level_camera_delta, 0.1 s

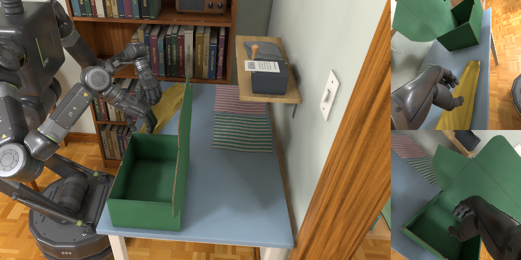R -167 630 803, 3 100 0, 100 -3 7, 30, tips 15 24 124, 21 69 125, 4 70 125, -12 70 122, -28 72 109. L -199 761 1160, 0 100 1, -55 -1 84, 32, tips 15 -24 125, 21 -70 125, 4 -70 125, -13 -71 122, -27 -73 109. Base. Camera 1623, 1 62 78, 100 -1 0

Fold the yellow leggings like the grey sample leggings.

R502493467500495504501t500500500i500500500m500500500r500500500l501500500 L500506474501515500499t500500499i500500500m500500500r500500500l500500500 B500500500
